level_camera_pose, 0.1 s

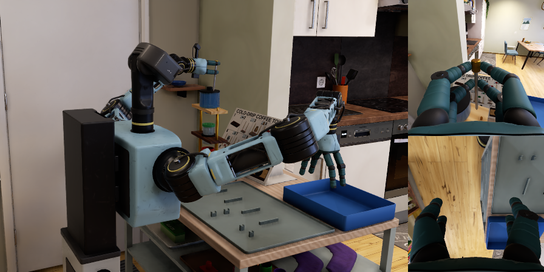R 359 438 1364, 0 100 0, -50 0 87, 112, tips 19 -66 131, 19 66 131, -19 66 131, -19 -66 131. L 51 194 2074, 73 10 68, 68 0 -73, 10, tips 19 13 131, 19 -13 131, -19 -8 131, -19 9 131. Base. Camera 1509, 1 23 97, 100 -3 0
R590610591500600500450500587112t500500500i500500500m500500500r500500500 L513548769573510568568500427010t500500500i500500500m500500500r500500500 B500500500

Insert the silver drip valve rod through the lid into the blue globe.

L511543776567503574574500433000t500488495i500520491m500518490r500482491
